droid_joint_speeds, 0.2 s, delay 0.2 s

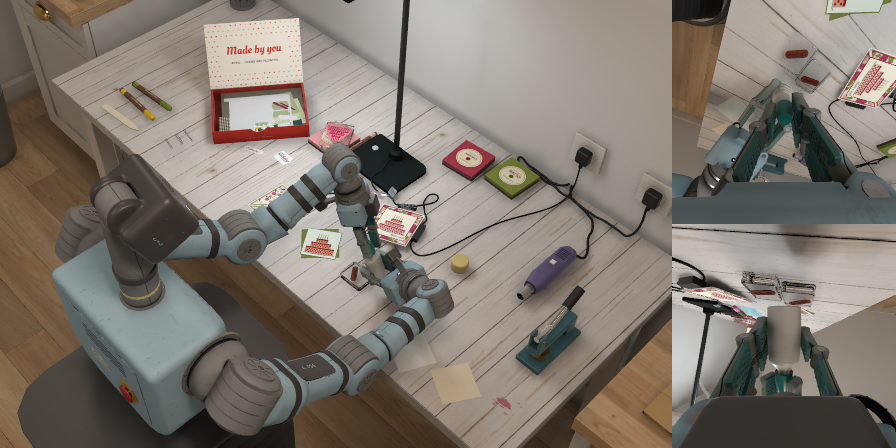R joints 46 -3 43 58 -78 86, 550 6 82, 18 85 -50, -98 12 -15, 38. L joints 58 -17 57 2 -106 -41, 542 25 145, 12 -23 -97, 83 55 -3, 19. Torso joints 304. Camera -310 -784 1527, 46 49 -75, 73 -69 0

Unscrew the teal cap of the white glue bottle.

[0.00, 0.00, 0.00, 0.00, 0.00, 0.00, 0.74, 0.02, 0.01, -0.03, 0.03, 0.02, 2.02, 1.00, 0.000]
